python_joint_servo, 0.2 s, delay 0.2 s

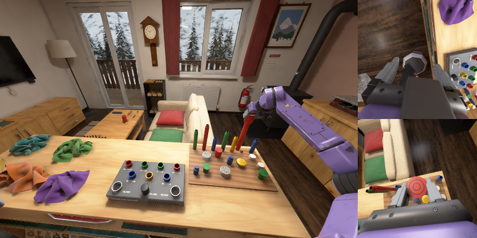R joints 94 77 107 83 43 93 0, 595 -568 354, 56 -24 -79, -39 -92 0, 44. L joints 169 93 39 110 -12 -161 138, 381 463 331, 0 0 -100, 72 -69 0, 94. Torso joints 771. Base. Camera 137 -25 708, 81 -22 -54, -26 -97 0
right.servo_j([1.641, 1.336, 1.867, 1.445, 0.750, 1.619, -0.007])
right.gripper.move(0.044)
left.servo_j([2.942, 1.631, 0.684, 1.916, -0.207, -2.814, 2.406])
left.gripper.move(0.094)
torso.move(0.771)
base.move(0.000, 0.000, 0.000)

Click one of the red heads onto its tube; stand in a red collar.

right.servo_j([1.636, 1.286, 1.920, 1.722, 0.666, 1.792, 0.140])
right.gripper.move(0.034)
left.servo_j([2.944, 1.638, 0.678, 1.920, -0.220, -2.807, 2.399])
torso.move(0.774)
